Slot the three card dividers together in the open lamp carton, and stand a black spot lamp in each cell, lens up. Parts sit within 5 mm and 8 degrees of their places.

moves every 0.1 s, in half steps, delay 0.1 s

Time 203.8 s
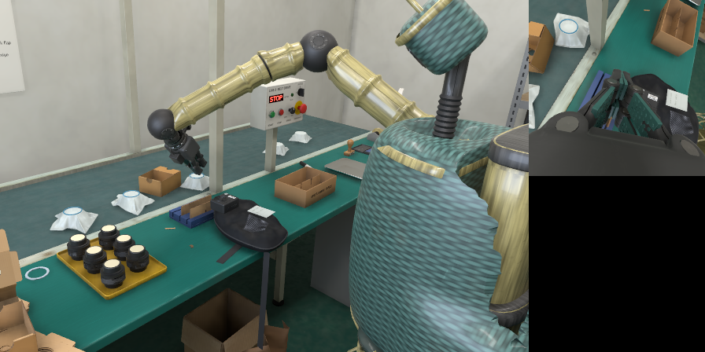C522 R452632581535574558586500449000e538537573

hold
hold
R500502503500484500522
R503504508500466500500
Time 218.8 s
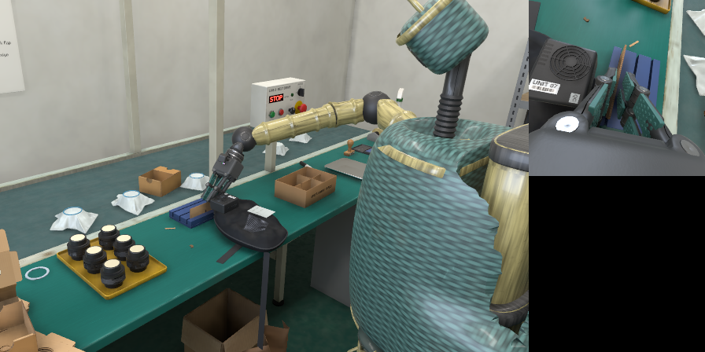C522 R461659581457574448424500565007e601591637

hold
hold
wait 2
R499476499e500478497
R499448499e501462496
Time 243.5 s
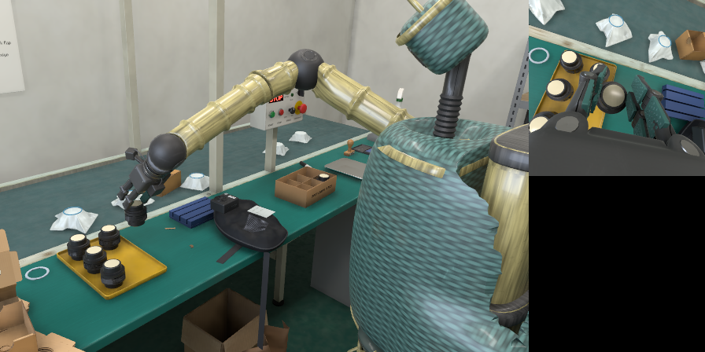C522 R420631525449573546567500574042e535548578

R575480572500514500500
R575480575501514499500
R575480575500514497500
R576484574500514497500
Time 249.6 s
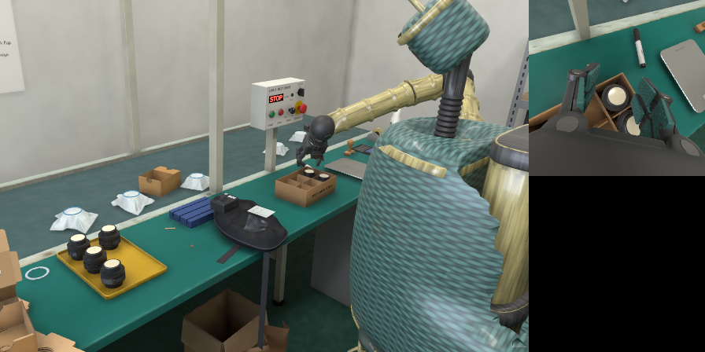C522 R545646652489573567599500516062e664563631

R419478435500480500500
R416482432500480500500
R417484434500480500500e428478502
R416484432497478500500
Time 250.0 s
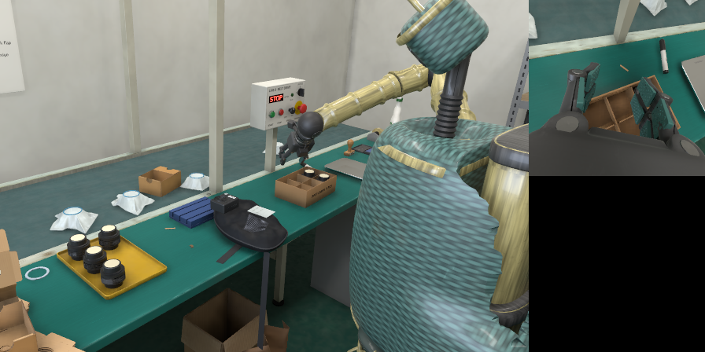C522 R525640635479573565595499532062e645554631

R416484432497478500500
R417486434500478500500
R416490432500478500500
R416494432499478501500
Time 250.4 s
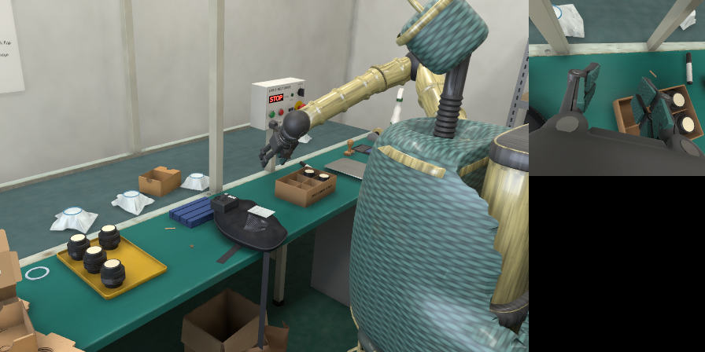C522 R507637620469574560588499547062e627549630

R414496434499478501500
R416496432497478500500
R416498432497478500500e424500489
R416500432500478500500e423504487
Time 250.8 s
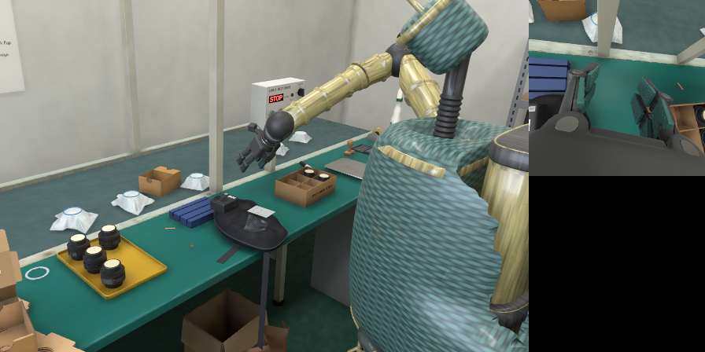C522 R490637607461575554581500559062e614547627

R416500432500478500500
R416500432499478501500
R417498434499478501500
R417498434499478501500
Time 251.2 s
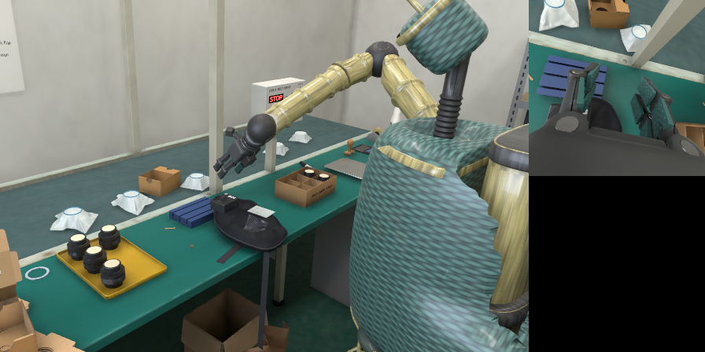C522 R470637590452575546569499573062e592547622

R416500432500478500500
R417502434500478500500
R416500432499478501500
R416500432499478501500
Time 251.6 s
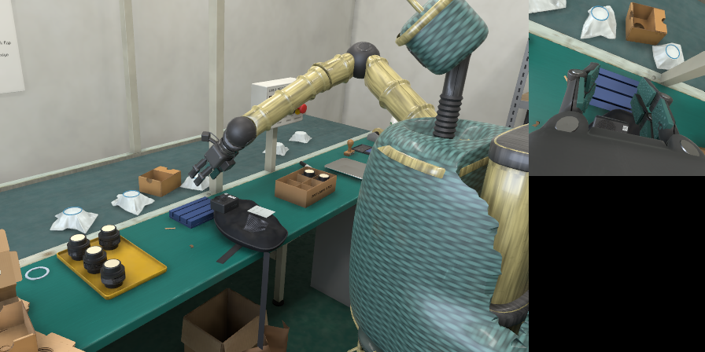C522 R454637576447575538558499582062e580548617

R417504434500478500500
R417508434500478500500
R417510434499478501500
R417512434499478501500
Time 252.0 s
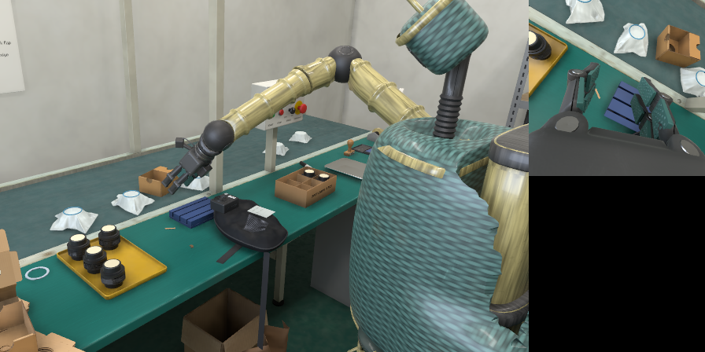C522 R433639559441576527542499591062e560552607

R419514435500478500500
R416516435500478500500
R417516436499478501500
R419518435499478501500
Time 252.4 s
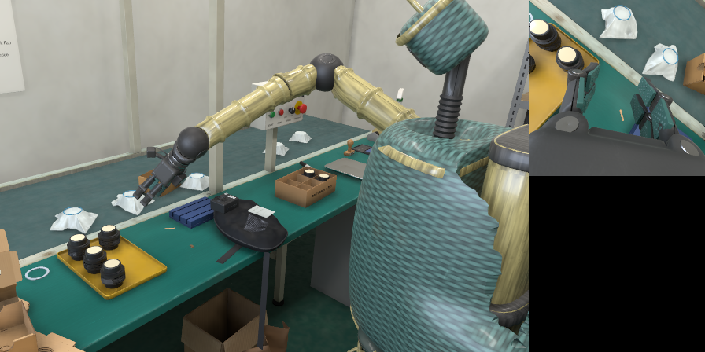C522 R415643544438577517526500597062e545558597

R419518435500478500500
R422516438500480500500
R428514443499482501500
R447512458500486503500
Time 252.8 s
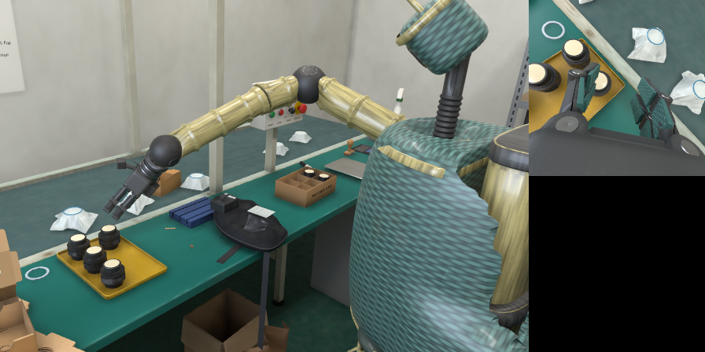C522 R398646530437577507511500599062e532566586

R466508475500490503500
R482502490
R494500500500498500500
hold
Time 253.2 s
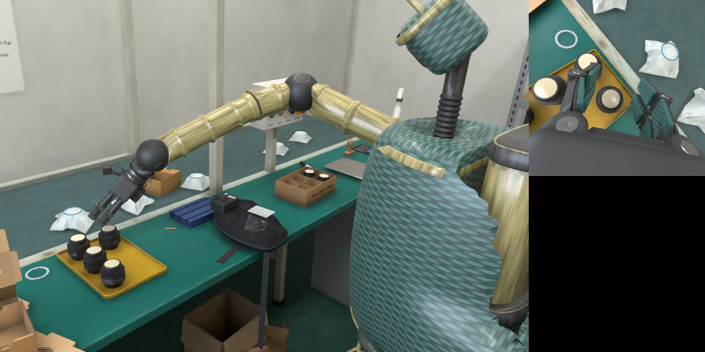C522 R393648526436577504506500600062e529569583

R501498501
hold
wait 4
R500516500
R501534499
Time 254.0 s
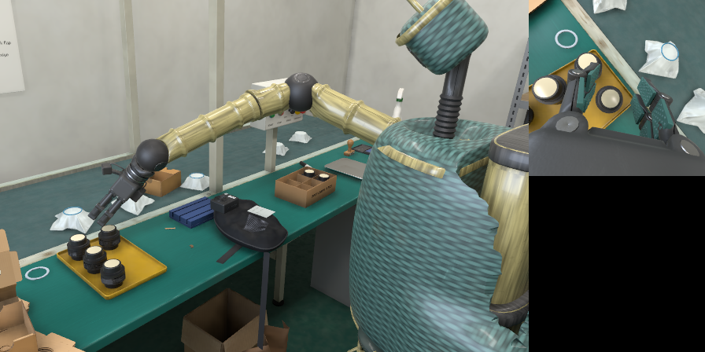C522 R393647526436577504506500600062e529569583

R501538499
R500532500
R500516500
hold
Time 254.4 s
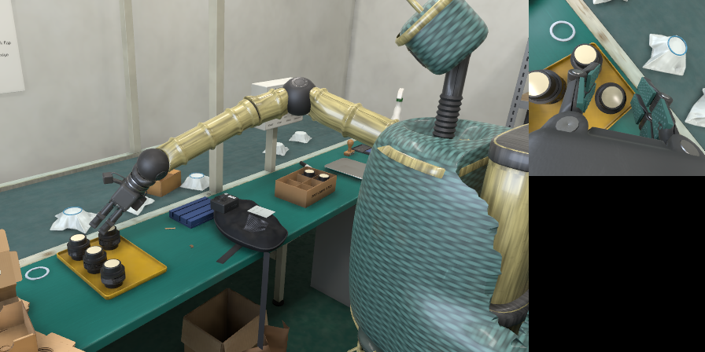C522 R393655526436577504506500600062e528573583

hold
R501500499500500500470
hold
hold
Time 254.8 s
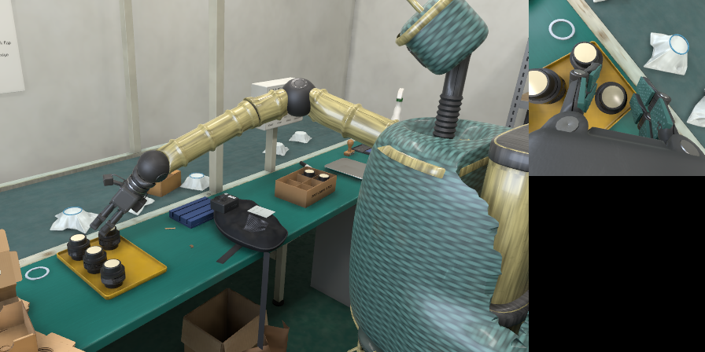C522 R393655526436577504506500600050e528573583

hold
hold
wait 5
R499476499
R500448500
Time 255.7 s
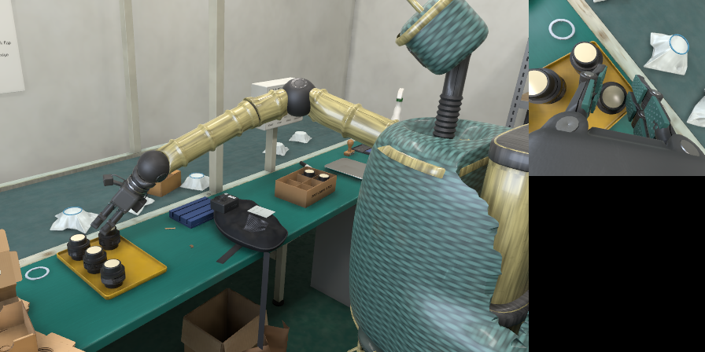C522 R393655526436577504506500600042e528572583

R503420500
R509410505
R534422522500504500500
R562442539500508500500
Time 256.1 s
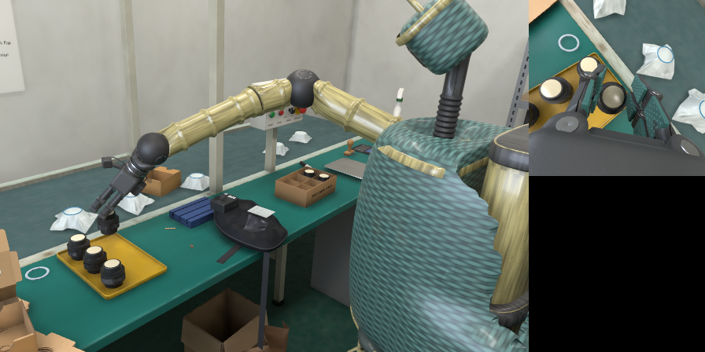C522 R394640526436577504506500600042e531565584

R578462551500510500500
R584474556500510500500
R588482558499510499500e574472558
R591482560500510497500
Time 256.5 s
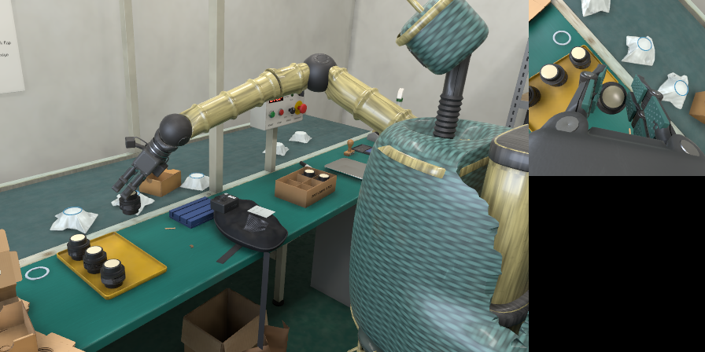C522 R409631537436576509513500599042e544554594

R590484559500510497500
R588482558500512500500
R588484558500512500500
R590486559500510497500
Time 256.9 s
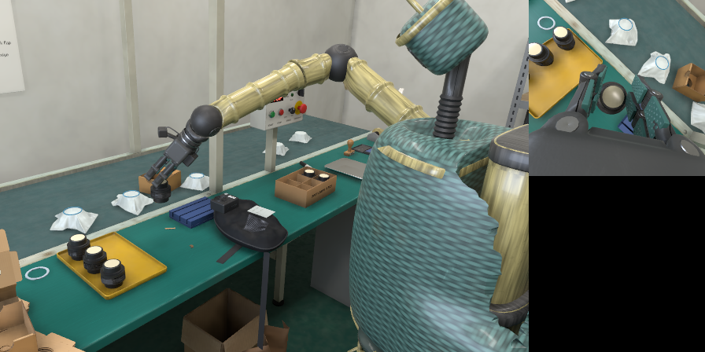C522 R431626551437576514522500598042e567547609

R590490559500510497500
R591492557501512499500
R592496559500512500500e589494539
R590500559499512499500e589502539
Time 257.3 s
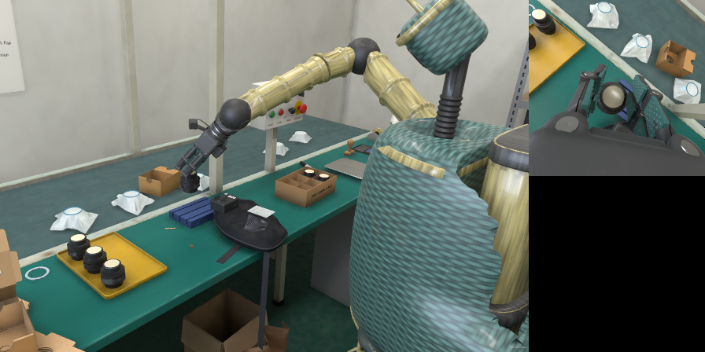C522 R451624564438576520530500595042e586544618

R591502560500510497500
R591502560501510499500
R592500559500512500500
R591500557499512499500
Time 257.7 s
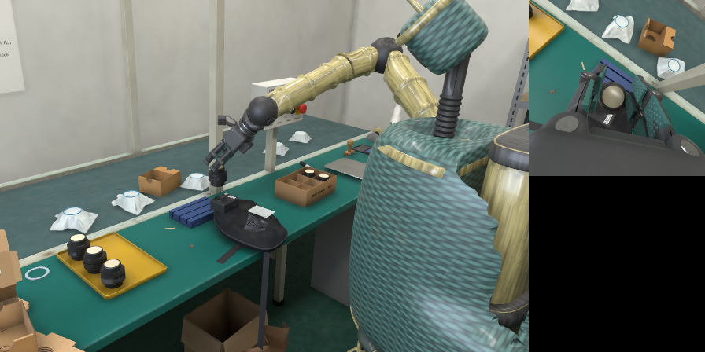C522 R471624578440576524537500593042e607544625

R591502560500512497500
R591502560501512499500
R590500559501510499500e604522516
R591502557499510499500
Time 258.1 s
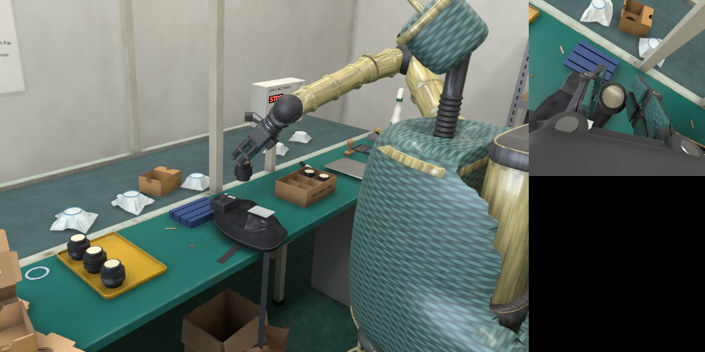C522 R491623591442576529545500589042e630547629

R592504559499512499500
R590504559501512499500
R591506557501512499500
R591512557499512499500
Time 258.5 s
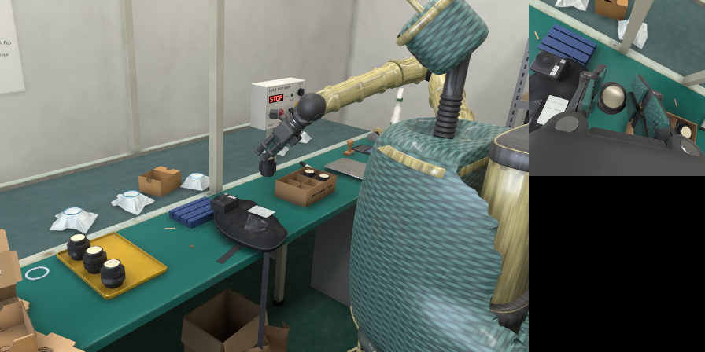C522 R510624604445576534552500586042e654553629

R590518559499510499500
R590522559501510499500e601556489
R588526558501512499500e598562486
R587532556500512500500
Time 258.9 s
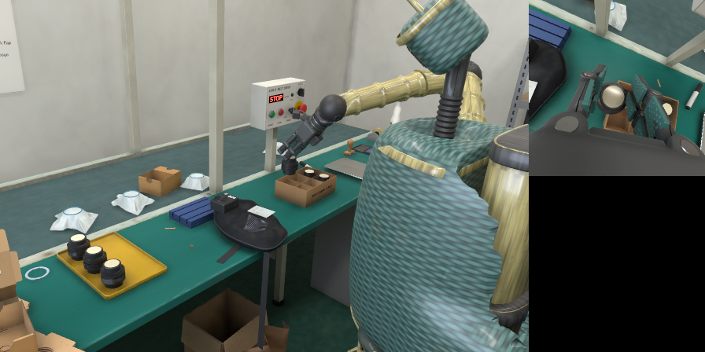C522 R528627616447576537557500582042e672561628

R582532552500510500500
R576530547501510499500
R557522535501508499500
R535516524500506497500
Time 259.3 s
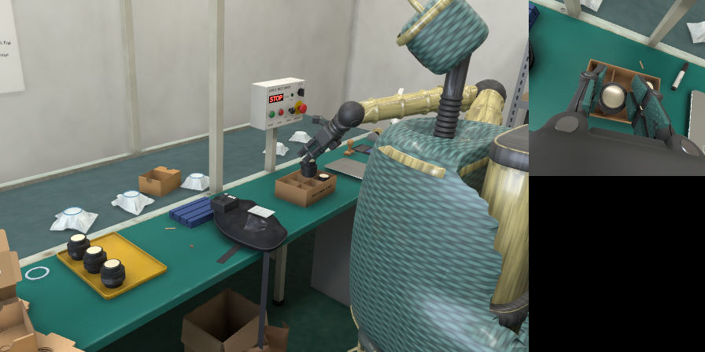C522 R546634628450576541564500577042e693575623

R516508512
R506502503500502500500
hold
R499498499
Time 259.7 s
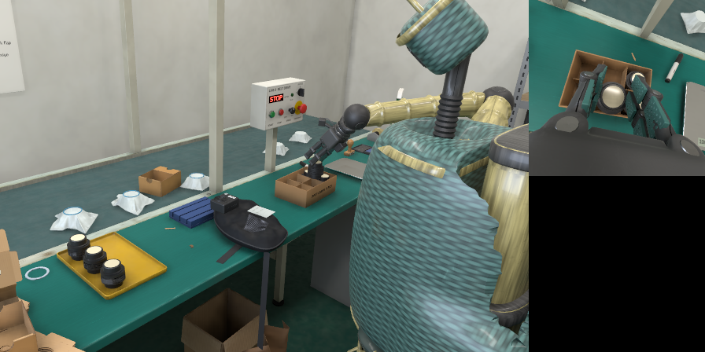C522 R551636631452577542566500575042e698579621

hold
hold
R499498499
hold
hold
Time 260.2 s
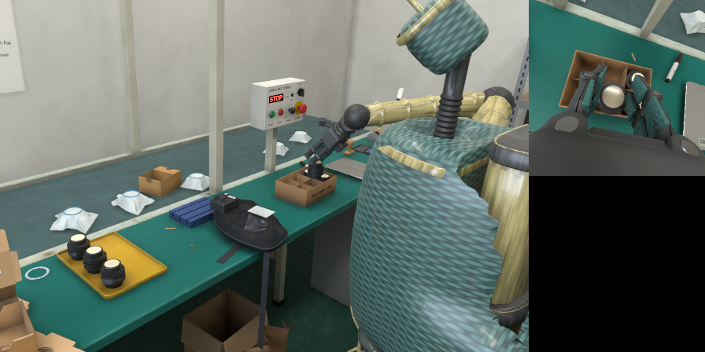C522 R551636631452577543566500575042e697579621

R499498499
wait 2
R500508500
R500518503
R500530503
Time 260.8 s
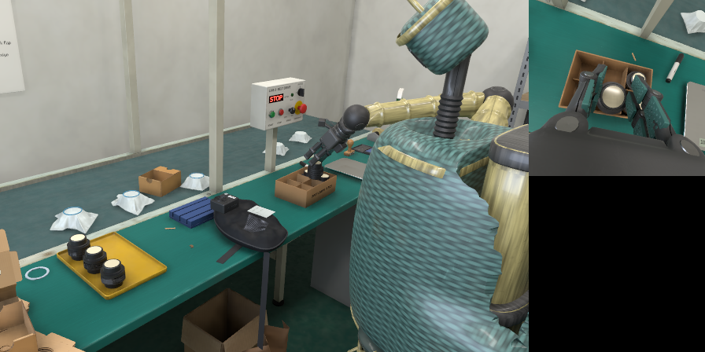C522 R550638632452577543566500575042e697579621

R500538500
R499544499
R500546497
R501544499
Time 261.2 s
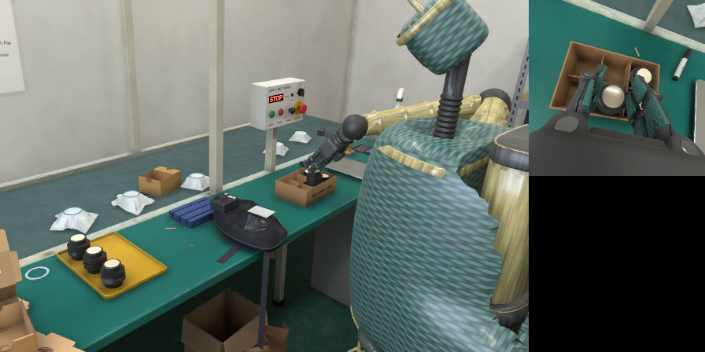C522 R550648632452577543566500575042e696582623

R501536499
R499526499
R499520499
hold
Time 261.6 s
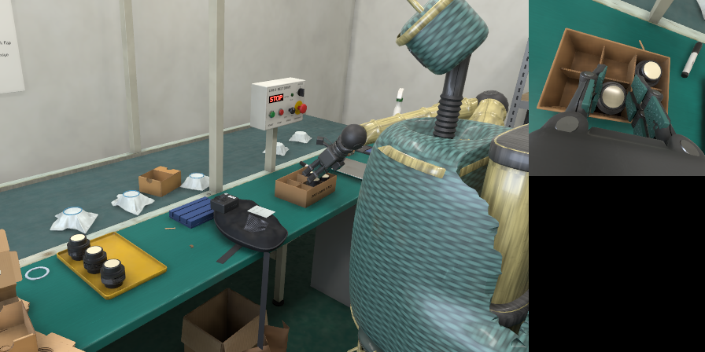C522 R550654632452576543566500575042e694583624

R501502499
hold
hold
R499498499500500500510
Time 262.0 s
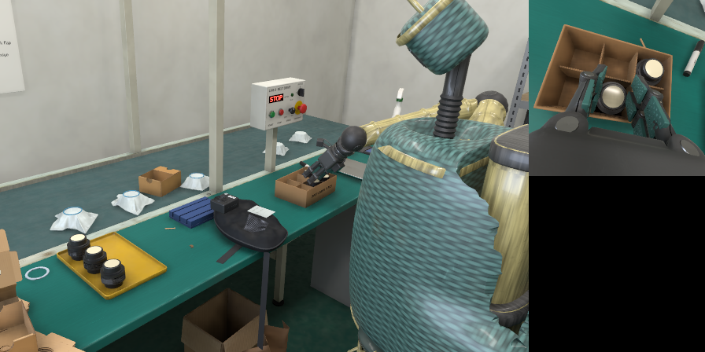C522 R550655632452577542566500575042e695583624

R499498499500500500506
hold
hold
R500500500
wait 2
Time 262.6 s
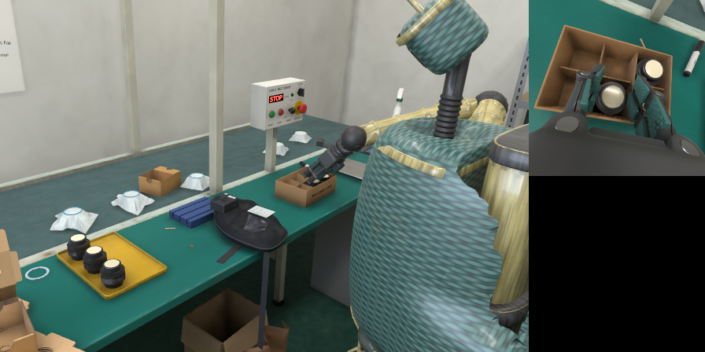C522 R550655632452577542566500575048e695583624

hold
R499476499
R494452495500500500514
R477444474500496500500
R455448454500492500500e457464515
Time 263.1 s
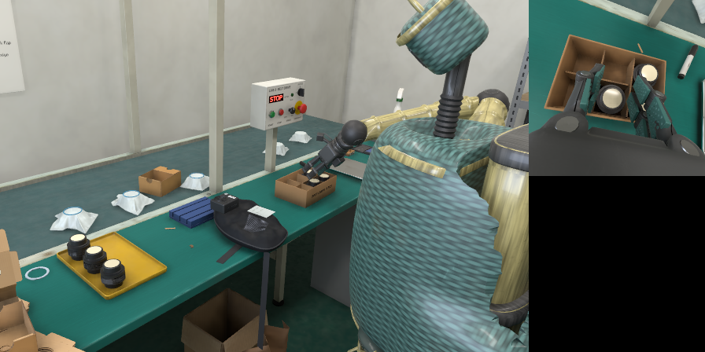C522 R549647629451576542565500576062e694580623

R437460438501490499500
R431472430501488499500
R427476426500488500500
R428480427499488501500
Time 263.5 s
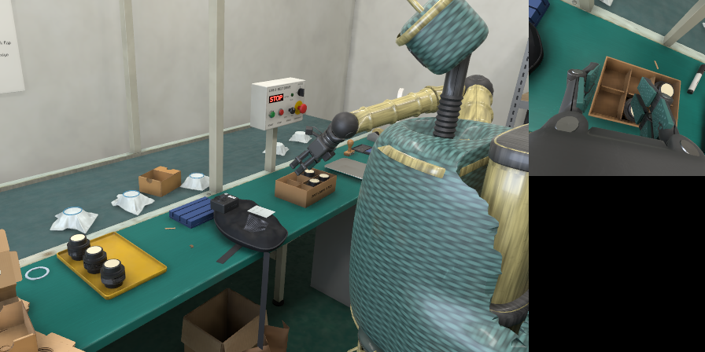C522 R536640617449577539559499580062e681571628

R429486426500488500500
R429488426500488500500e400462515
R427492426499488501500e400470512
R427496426499488501500e394472507
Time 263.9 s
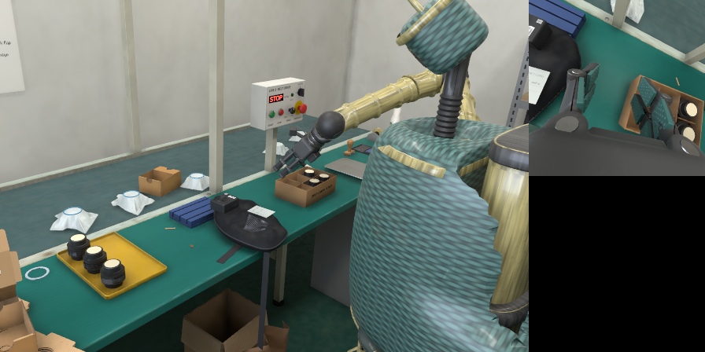C522 R521637600445577534552499585062e659560631

R427500426500486500500
R426500423500486500500
R428498425499488501500
R429500426499488501500
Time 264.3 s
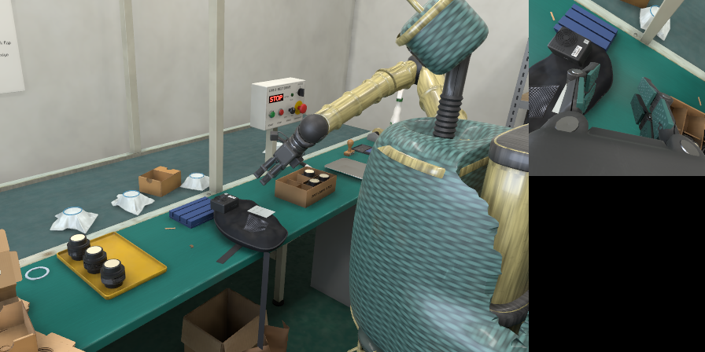C522 R503637581442577528543500590062e629552631

R427498426500488500500
R428500425500488500500e397492483
R428500425500486503500
R431500427499486501500
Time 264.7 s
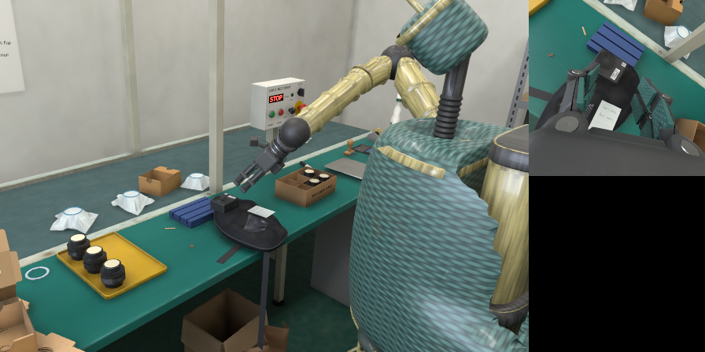C522 R487637565440577523535499594062e605550627

R428498427500488500500
R428500425500488500500
R428500425499488501500
R428500427500488503500
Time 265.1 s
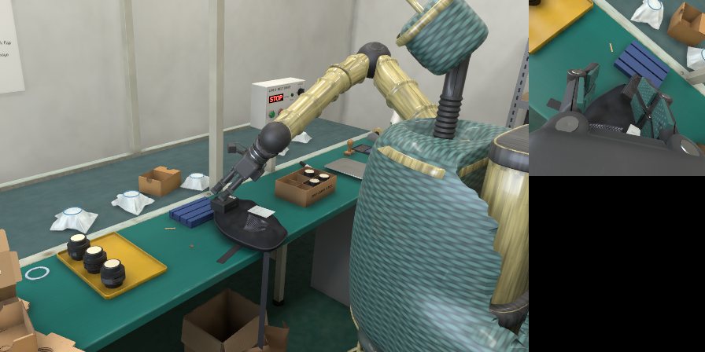C522 R471637548439577517526500597062e584548619

R428500427500488503500
R429502426500488500500
R429506426500488500500
R428508427499488501500e423520460
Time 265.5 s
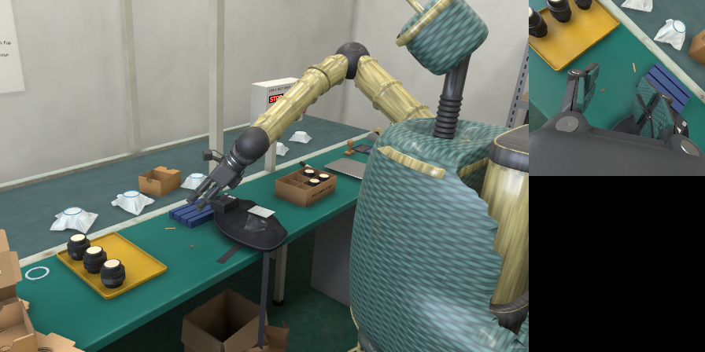C522 R457638533438577512518499598062e570548611

R430508429499488501500
R430510429500486503500
R428514427500486503500
R430514429500488500500
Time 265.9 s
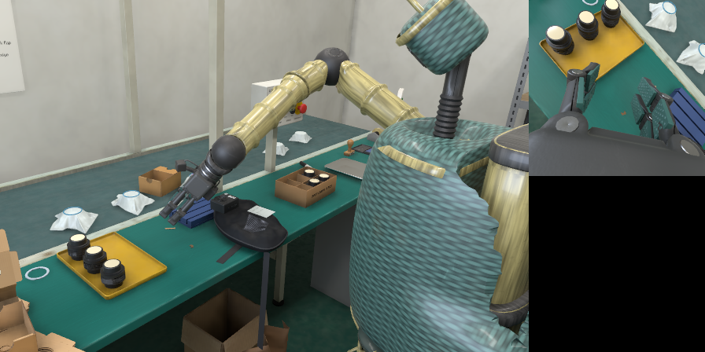C522 R440641515436577505508500600062e549553598

R430514429500488500500
R430514429500488503500
R430514429500488503500
R431514430499488501500
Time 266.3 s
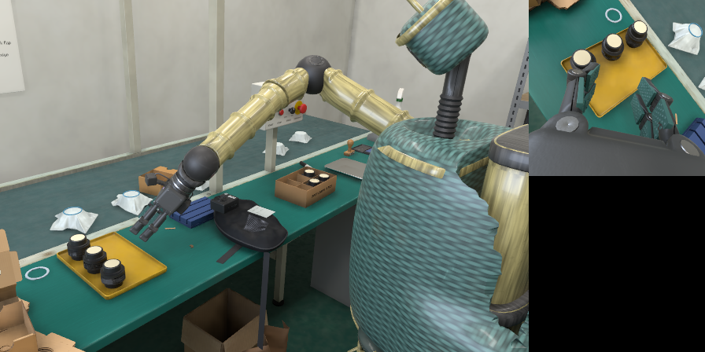C522 R426644500436577500500500600062e538556588

R434514433500488500500
R439512440501490501500
R454508456500492503500
R469504472
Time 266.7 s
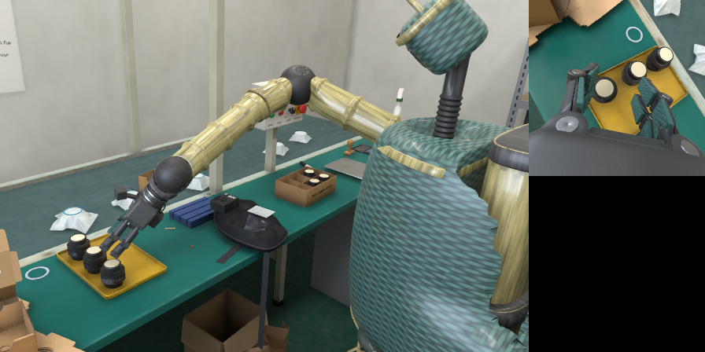C522 R412647484437577495491499600062e524563573

R485500489499498501500
R497500497
hold
hold
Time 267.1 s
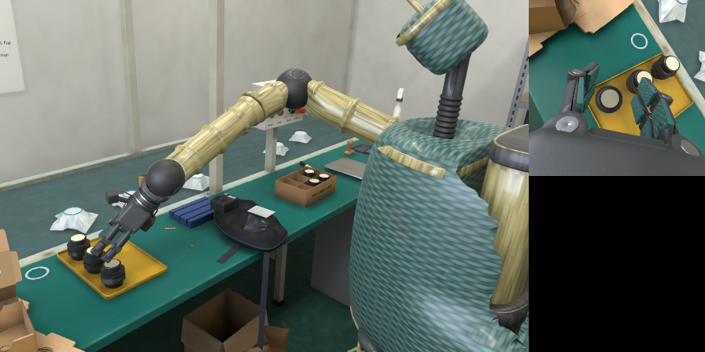C522 R410647483436577494490500600062e523564571

hold
hold
hold
R501500501
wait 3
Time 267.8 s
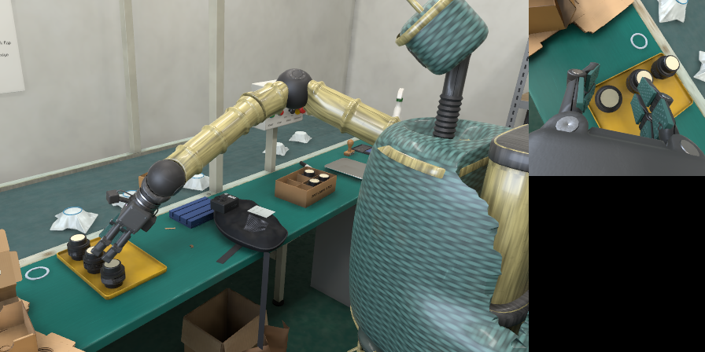C522 R410647483436577494490500600062e523564571

R500518497
R501534496
R500538497
R500532500
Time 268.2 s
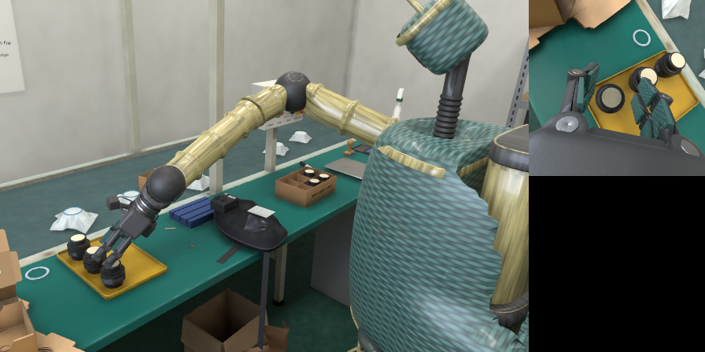C522 R410652482436577494490500600062e522566571

R501518499
hold
hold
R500498500500500500470
hold
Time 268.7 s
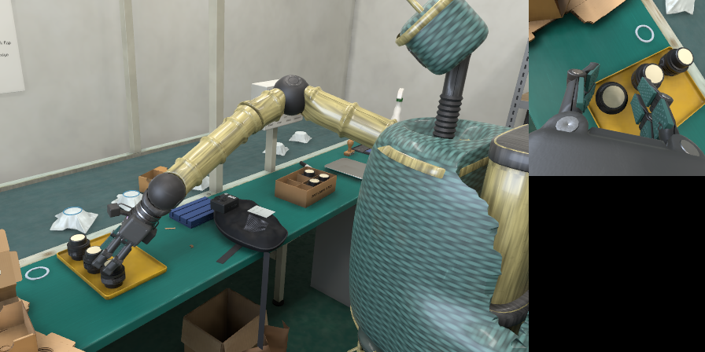C522 R410655482436577494490500600062e521569571

hold
hold
hold
hold
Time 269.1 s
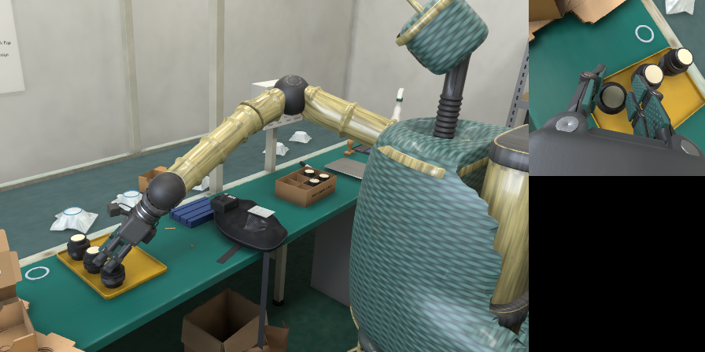C522 R410655482436577494490500600042e521569571

R500474500
R501446501
R503422503
R507412507
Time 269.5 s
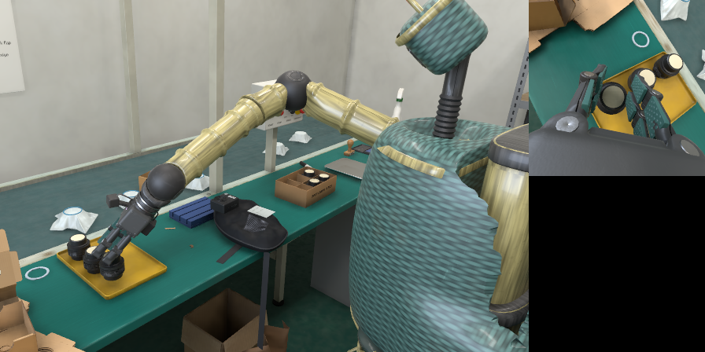C522 R410648482436577494490500600042e523566571

R526424531500504500500
R547446558500508500500
R561464576500510500500
R565478583500512500500
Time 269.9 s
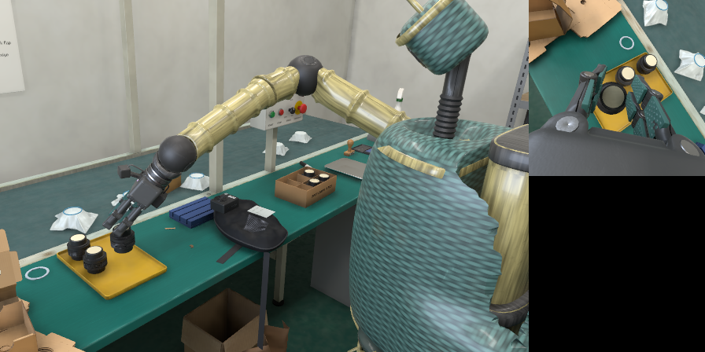C522 R419632494436576497495500600042e534553581

R568486583500512500500
R568484583500512497500
R570484584500512497500
R570484584501514499500
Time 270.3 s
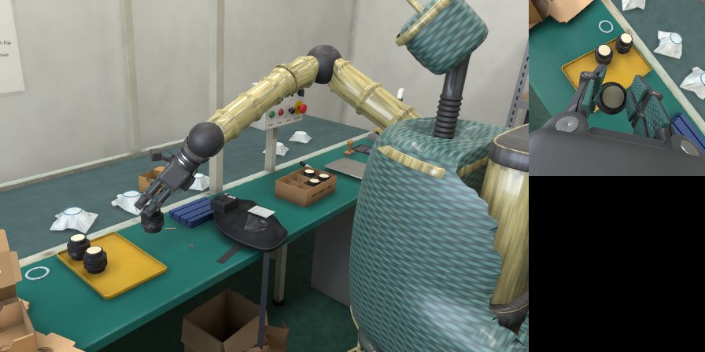C522 R432629510436576502503500600042e545549592

R567484584501514499500
R567486584500512500500
R568488586500512500500
R571488585500512497500
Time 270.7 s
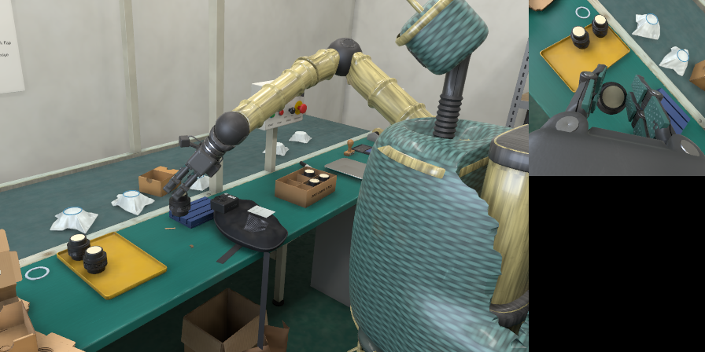C522 R449625531436576509514500599042e567544607

R570490584500512497500e585498549
R568496583500514500500
R570500587500514500500
R570500587501512499500
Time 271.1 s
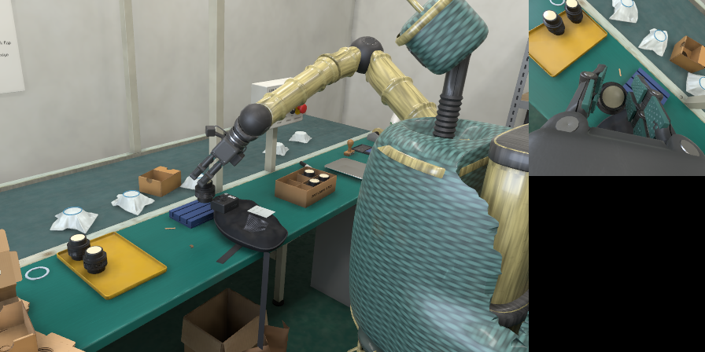C522 R462624547437576514522500598042e581543615

R570500584501512499500
R570502584499512499500
R568502586499512499500
R570500587501514499500e596516527
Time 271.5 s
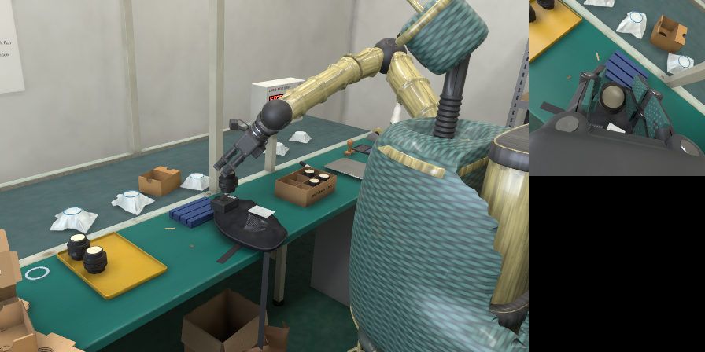C522 R479624568439576520531501595042e608545625

R570500584501514499500
R568500583500512500500
R570500584500512500500
R570500584501512499500
